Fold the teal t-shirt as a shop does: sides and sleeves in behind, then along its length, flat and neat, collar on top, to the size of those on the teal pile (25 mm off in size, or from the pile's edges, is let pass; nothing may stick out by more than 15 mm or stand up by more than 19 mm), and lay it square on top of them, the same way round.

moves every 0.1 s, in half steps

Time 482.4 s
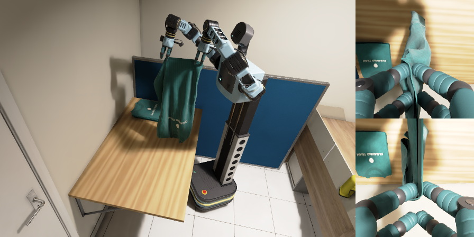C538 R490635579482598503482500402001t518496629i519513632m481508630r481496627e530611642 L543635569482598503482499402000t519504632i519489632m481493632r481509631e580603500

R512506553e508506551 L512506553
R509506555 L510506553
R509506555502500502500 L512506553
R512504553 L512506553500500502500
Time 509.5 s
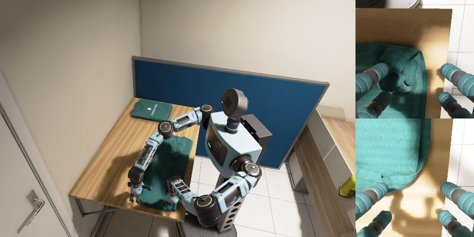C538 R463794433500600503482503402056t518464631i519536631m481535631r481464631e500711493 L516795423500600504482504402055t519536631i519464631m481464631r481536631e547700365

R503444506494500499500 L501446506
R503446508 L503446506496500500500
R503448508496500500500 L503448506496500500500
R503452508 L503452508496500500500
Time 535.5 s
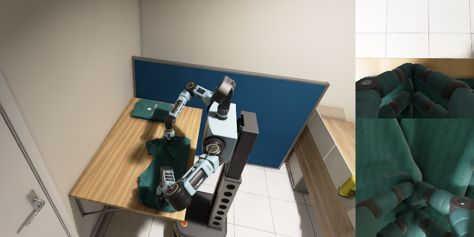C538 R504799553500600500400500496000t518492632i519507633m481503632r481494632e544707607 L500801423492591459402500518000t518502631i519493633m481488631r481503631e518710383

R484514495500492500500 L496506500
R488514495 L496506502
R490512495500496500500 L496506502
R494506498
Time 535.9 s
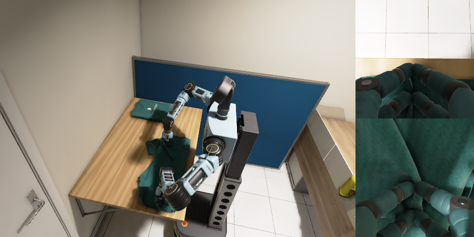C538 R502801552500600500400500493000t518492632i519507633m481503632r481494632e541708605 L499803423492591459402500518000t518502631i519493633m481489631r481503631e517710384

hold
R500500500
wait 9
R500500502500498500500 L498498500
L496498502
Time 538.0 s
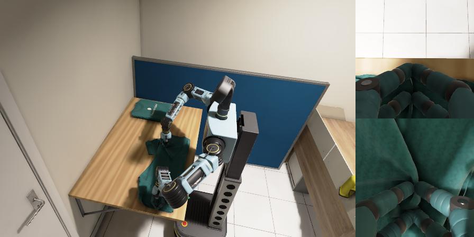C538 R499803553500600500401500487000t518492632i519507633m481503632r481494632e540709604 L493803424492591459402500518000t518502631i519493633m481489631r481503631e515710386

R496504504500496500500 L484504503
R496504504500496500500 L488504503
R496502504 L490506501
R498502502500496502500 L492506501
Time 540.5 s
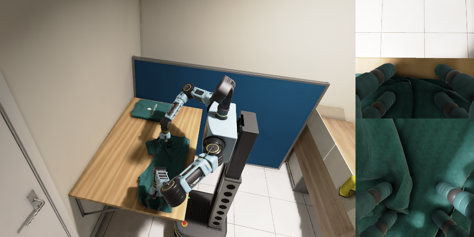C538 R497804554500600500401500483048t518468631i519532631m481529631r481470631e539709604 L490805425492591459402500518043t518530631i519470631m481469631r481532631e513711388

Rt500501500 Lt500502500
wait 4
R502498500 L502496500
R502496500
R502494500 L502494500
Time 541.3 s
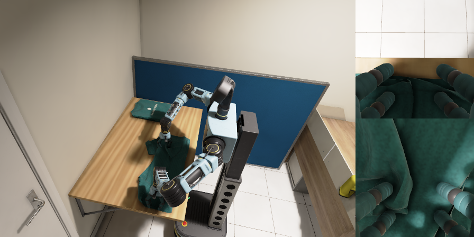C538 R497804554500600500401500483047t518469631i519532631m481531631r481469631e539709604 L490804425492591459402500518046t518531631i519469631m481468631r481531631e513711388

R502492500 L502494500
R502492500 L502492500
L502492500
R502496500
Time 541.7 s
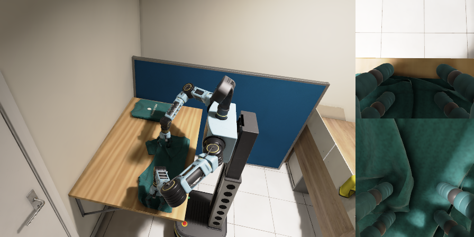C538 R497803554500600500401500483047t518469631i519532631m481531631r481469631e540709604 L490803425492591459402500518046t518531631i519469631m481468631r481531631e513710387

hold
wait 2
R502496500 L502496500
R502486500e496482498 L502486500e496488504
R502470500e496468498 L502470500e498472504
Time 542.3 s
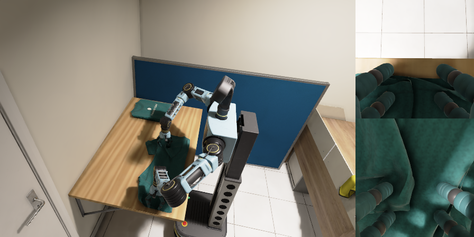C538 R497802554500600500401500483047t518469631i519532631m481531631r481469631e540708604 L490803425492591459402500518046t518531631i519469631m481468631r481531631e514710387

R502452500e498452498 L502454500e498456504
R502438500e500444500 L502440500e500444500
R504434500e502440502 L502434500e500442500
R502436500e500442502 L502436500e500444500
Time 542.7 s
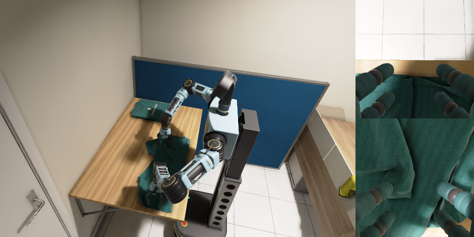C538 R497793554500600500401500483047t518469631i519532631m481531631r481469631e540699604 L490793425492591459402500518046t518531631i519469631m481468631r481531631e514701387

R502446500e500450500 L502446500e498450502
R502452500e498454498 L502450500e498454502
R502458500e498456498 L500456500e498456504
R502452500e498452498 L502450500e498452502
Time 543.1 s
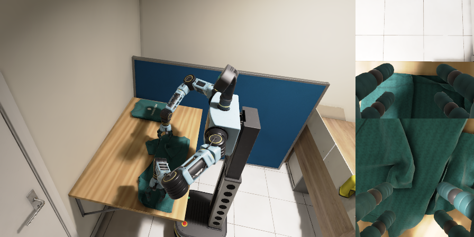C538 R497784554500600500401500483047t518469631i519532631m481531631r481469631e540690604 L490784425492591459402500518046t518531631i519469631m481468631r481531631e514692387

R502452500e498452498 L502452500e498454504
R502454500e498452498 L502454500e498454504
R502464500e496458496 L502464500e495458508
R502478500e496472496 L502478500
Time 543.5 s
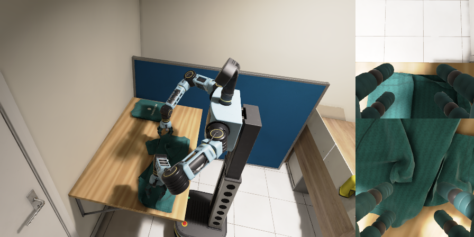C538 R497777554500600500401500483047t518469631i519532631m481531631r481469631e540682604 L490777425492591459402500518046t518531631i519469631m481468631r481531631e514684387

hold
hold
hold
R512500501500502502500 L508500501
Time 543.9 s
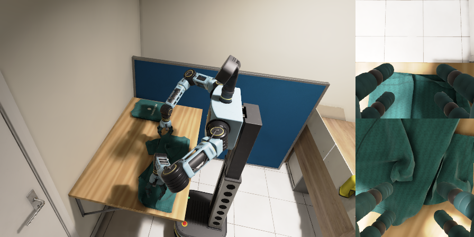C538 R497776554500600500401500483047t518469631i519532631m481531631r481469631e539680604 L490776425492591459402500518046t518531631i519469631m481468631r481531631e513682387

R522502504500504502500 L514502501504500502500
R534506507500506502500 L520504502508500503500
R540506507500506504500 L524506504510500503500
R547508508500508504500 L528508504510502501500
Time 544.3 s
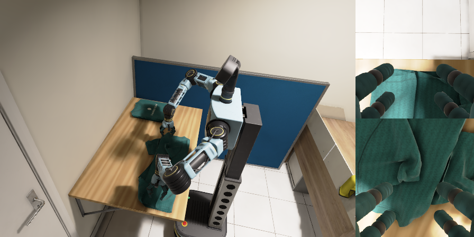C538 R502777555498600500401498486047t518469631i519532631m481531631r481469631e542681606 L493777425491592463402498518046t518531631i519469631m481468631r481531631e515683386

R551510510500508504500 L532510505512502501500
R557512513500510504500 L534512505514502503500
R559514513499510506500 L536512505514500503500
R563514511501512506500 L538512505514500503500
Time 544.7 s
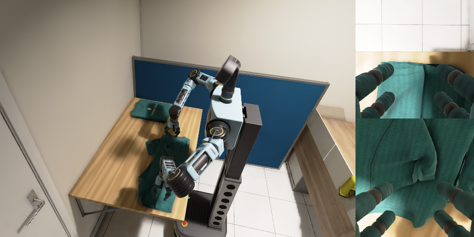C538 R511779557495600500400495492047t518469631i519532631m481531631r481469631e549682610 L498779426489595470402495519046t518531631i519469631m481468631r481531631e519683383

R565516512501512506500 L540512505516500503500
R567514512499512506500 L540514505516502503500
R569516514499512506500 L540514505518502504500
R571516514499512506500 L542514506518502502500
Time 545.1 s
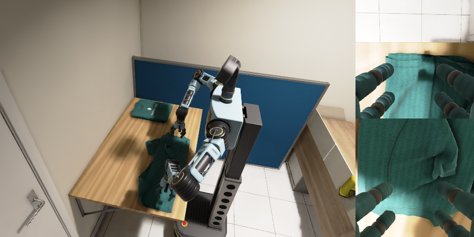C538 R523782559491600501400491500047t518469631i519532631m481531631r481469631e557683614 L505782428487597479402491519046t518531631i519469631m481468631r481531631e523683379

R571516514499512506500 L542514506518502502500
R569514512499512506500 L542514506516502503500
R567514512499512506500e559510513 L542514506516500503500
R563514511501512506500e559512511 L540514505516500503500
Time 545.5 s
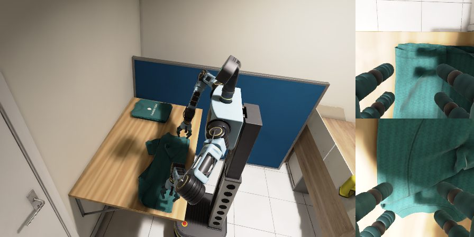C538 R534784561488599501401488507047t518469631i519532631m481531631r481469631e566685616 L512784429486598489403488519046t518531631i519469631m481468631r481531631e528683376

R561514513502512504500 L538514505516500503500
R559512511502510504500 L536514505514502503500e529504486
R557512511500510504500 L534512505514502501500
R551512510500508504500 L530510505512502501500
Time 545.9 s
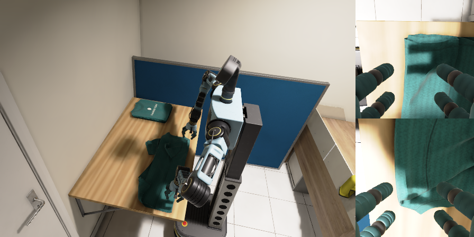C538 R544787564485599502402485513047t518469631i519532631m481531631r481469631e575685618 L517787430484599497403485518046t518531631i519469631m481468631r481531631e533684374

R545510508500508504500 L528510502512500501500
R540508507500506504500 L524508502510500503500
R534506507500506504500 L520506502508500503500
R524504504 L514504501
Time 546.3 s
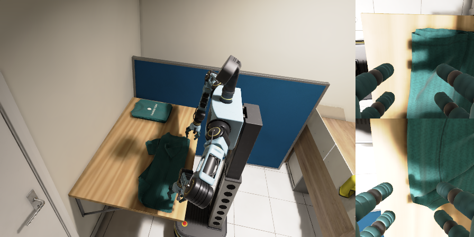C538 R550788565483598503403483517047t518469631i519532631m481531631r481469631e580685618 L521788431483598502403483517046t518531631i519469631m481468631r481531631e536684372

hold
hold
hold
hold
hold
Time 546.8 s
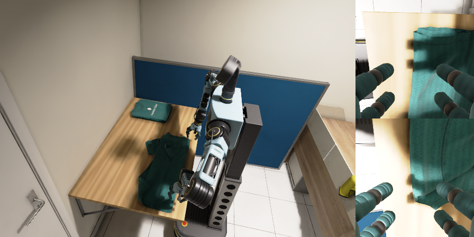C538 R551788565483598503403482517047t518469631i519532631m481531631r481469631e581685618 L521788431483598503403483517046t518531631i519469631m481468631r481531631e536684372

R502504500t500503500i500496500m500497500r500503500 L502504496t500497500i500503500m500504500r500497500
R502510500t500507499i500490499m500490498r500510499 L502510494t500494499i500510498m500510499r500490499
R504518500t500503500i500497500m500498500r500503500 L501516492t500497500i500502500m500503500r500497500e510510497
R504522500t500509498i500488497m500487497r500513497 L501520490t500491498i500513497m500513497r500487497e522518496
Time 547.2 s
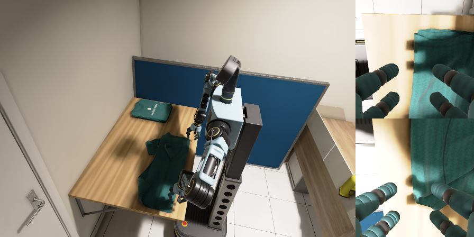C538 R551790565483598503403482517037t518473631i519526630m481526631r481474631e580686618 L521790430483598503403483517036t518527630i519475631m481474630r481526631e536684372

R504524500t500499500i500502500m500503500r500498500e494516496 L501524490t500501501i500497501m500498501r500502501e535524493
R504526500i500503501 L501526484e545526492
R506528502 L503528484502502500500r500506501e549526492
R506528501m500503501 L504528480500500500500t500502500e549526494
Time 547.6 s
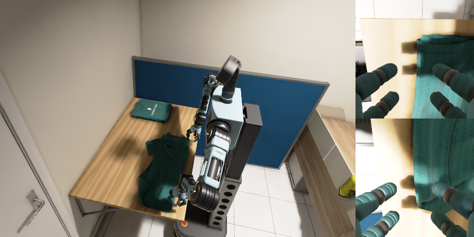C538 R552795565483598503403482517038t518473631i519527631m481527631r481473630e578688617 L521795428483599503403483518038t518527631i519473631m481473631r481527631e543689371

R506526501r500498501 L502526482e545524496
R504524502i500501500 L502524482e538522499
R504520500 L501520486500500502500e530518501
R504516502 L503516488e526514500
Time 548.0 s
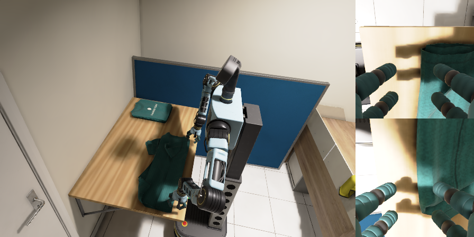C538 R552799566483598503403482517039t518473631i519528631m481528631r481472631e577691616 L521799425483599503403483518040t518528631i519472631m481473631r481528631e550693371

R504510500 L503510492
hold
L500502500
R500500500
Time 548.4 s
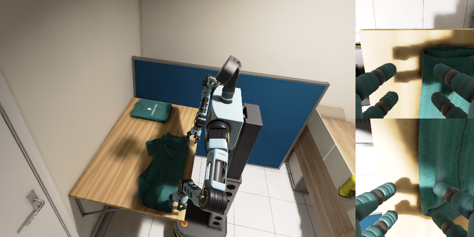C538 R552800566483598503403482517039t518473631i519528631m481528631r481472631e576692616 L522800424483598503403483518040t518528631i519472631m481473631r481528631e552694371

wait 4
R500500500
hold
hold
R500506500 L502504500
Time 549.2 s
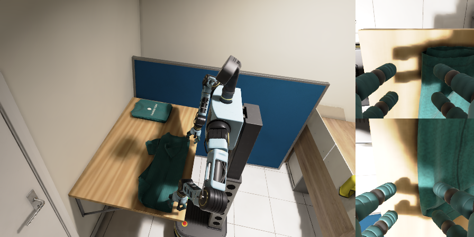C538 R552800566483598503403482517039t518473631i519528631m481528631r481472631e576692616 L521800424483598503403483518040t518528631i519472631m481473631r481528631e552694371

R502512498 L500510500
R502518498 L500518502e517522507
R500520498 L498522502e525528508
R500524498 L500524504e529532511
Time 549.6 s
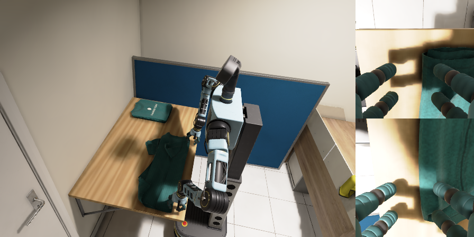C538 R552803565483598503403482517039t518473631i519528631m481528631r481472631e575694615 L521803425483599503403483518040t518528631i519472631m481473631r481528631e554697372

R502524498 L500524502e527530510
R502522498 L500522502e523526510
R500518498 L500518500e519522510
R498512500 L498512502
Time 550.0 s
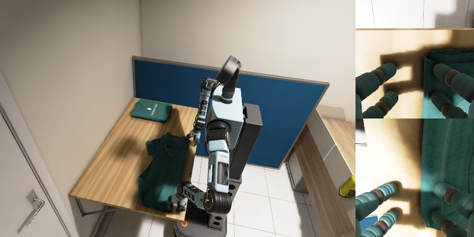C538 R552807565483598503403482517039t518473631i519528631m481528631r481472631e573696614 L521807425483598503403483518040t518528631i519472631m481473631r481528631e558702374

R494506499 L494506501
R492500501 L490500503
R488500503 L488500503
R488500503 L486500503
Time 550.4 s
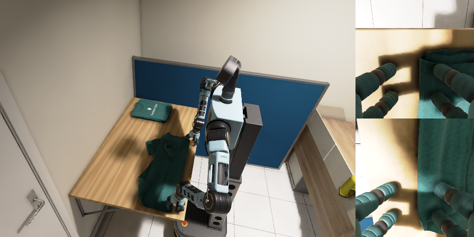C538 R550808565483598503403482517039t518473631i519528631m481528631r481472631e572697614 L519807425483598503403483518040t518528631i519472631m481473631r481528631e558703374

R488500503 L486500503
R488498503 L488498503
R490498503 L492498501
hold
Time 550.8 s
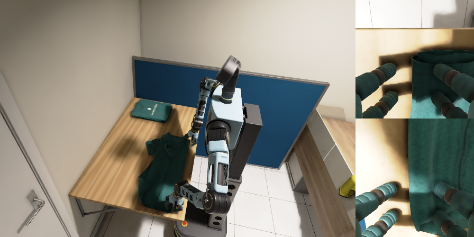C538 R548807566483598503403482517039t518473631i519528631m481528631r481472631e572697614 L517807426483599503403483518040t518528631i519472631m481473631r481528631e558704375

L498500500
hold
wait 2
R502502498500500496500 L500500500500500496500
R500502498499500492500 L500500500499500492500
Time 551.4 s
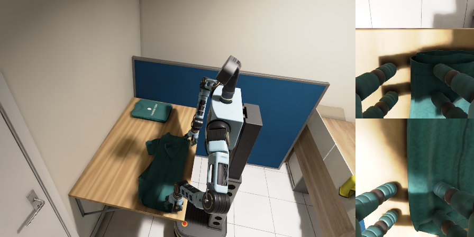C538 R548807566483599503403483517039t518473631i519528631m481528631r481472631e571697614 L516808426483599503403483518040t518528631i519472631m481473631r481528631e557704375

R500504500499500490500 L500502500499500490500
R500504500497500490500 L500502500497500490500
R500502500 L500502500
L502500500498500496500
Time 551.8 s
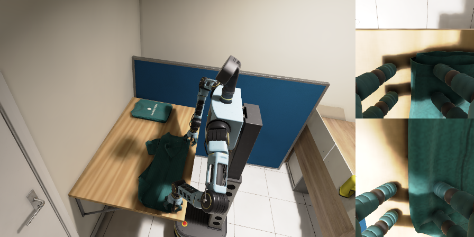C538 R548808566489599502402489517039t518473631i519528631m481528631r481472631e570696613 L516808426489599502402489518040t518528631i519472631m481473631r481528631e556705376

R502500500500500498500
L502500500
hold
R500500500
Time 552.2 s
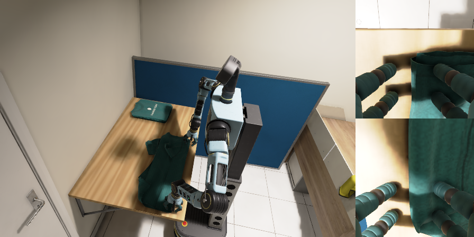C538 R548808566490599502402490517040t518473631i519528631m481528631r481472631e569696613 L516808426490599501402490518040t518528631i519472631m481473631r481528631e556706376

hold
Rt500504501i500495500m500495500r500505500 Lt500495500i500506500m500506500r500495500
R498500500500500502500 L498500500502500502500
R496500502502500504500t500505500i500495500m500495500r500506500 L496500500t500495500i500506500m500506500
R496500502t500506500i500495500m500495500r500506500 L496498500502500504500t500495500i500506500m500506500r500495500
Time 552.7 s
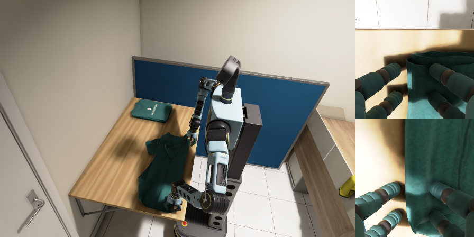C538 R547808566489599502402488517030t518477631i519523631m481523631r481477631e569697613 L516808426489599502402489518029t518523631i519478631m481478631r481523631e556705376

R496500502502500504500t500506500i500495500m500495500r500505500 L496498502500500504500t500495500i500506500m500506500r500495500
R496498500500500504500t500505500i500495500m500495500r500506500 L496498502500500504500t500495500i500506500m500506500
R496498502500500504500t500506500i500495500m500495500r500506500 L496500502500500504500t500495500i500506500m500506500r500495500
R496498502500500504500t500506500i500495500m500495500r500506500 L494500501502500504500t500495500i500506500m500506500r500495500
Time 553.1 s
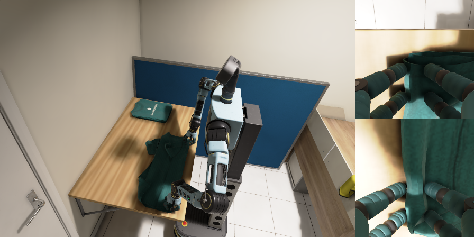C538 R546808566486599502402486517017t518484631i519518631m481518631r481484631e570697613 L515808426487599502403487518016t518517631i519485631m481485631r481518631e556706376

R496500502502500504500t500506500i500495500m500495500r500506500 L494500501502500504500t500495500i500506500m500506500
R496500500502500504500t500506500i500495500m500495500r500506500 L494498501502500504500t500495500i500506500m500506500r500495500
R496500500502500504500t500506500i500495500m500495500r500506500 L496498502500500504500t500495500i500506499m500506499r500495500
R496500502500500504500t500506500i500495500m500495500r500506500 L496498502500500504500t500495500i500506499m500506499r500495500
